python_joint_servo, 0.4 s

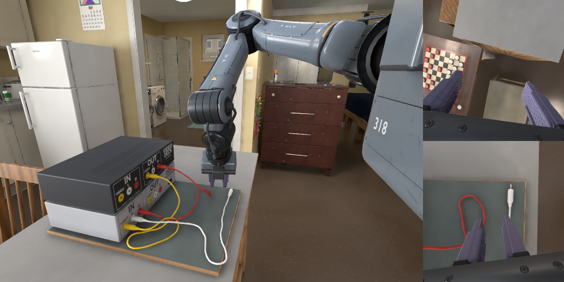R joints 110 36 -137 127 -79 -16 75, 367 -336 92, 10 -45 -88, -98 -22 0, 28. L joints 146 -4 127 94 71 38 -74, 511 403 404, 25 -23 -94, -97 -7 -24, 94. Torso joints 583. Base. Camera 228 250 428, 25 -91 -32, -96 -27 0
right.servo_j([1.915, 0.630, -2.393, 2.220, -1.383, -0.273, 1.308])
right.gripper.move(0.028)
left.servo_j([2.552, -0.074, 2.208, 1.649, 1.236, 0.655, -1.300])
left.gripper.move(0.094)
torso.move(0.583)
base.move(0.000, 0.000, 0.000)

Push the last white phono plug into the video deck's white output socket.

right.servo_j([1.888, 0.734, -2.470, 2.184, -1.350, -0.284, 1.381])
left.servo_j([2.553, -0.074, 2.208, 1.648, 1.237, 0.657, -1.298])
